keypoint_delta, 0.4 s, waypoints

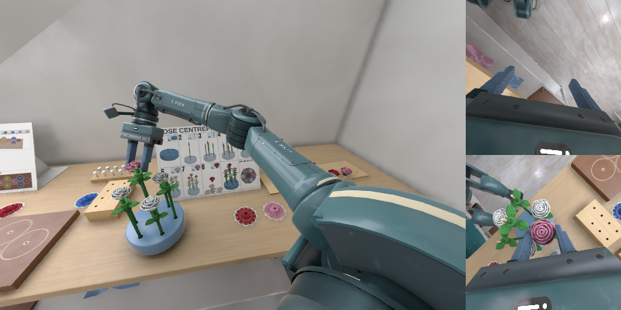R -280 252 378, -19 86 -47, -93 -1 36, 45. L -453 292 -89, 0 100 0, -73 0 -68, 110. Base. Head -43 30. Camera 481, 0 50 87, 100 0 0

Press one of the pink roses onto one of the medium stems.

R498499500517501496488502508 L499500501501499499501499499 B500500500 E500500
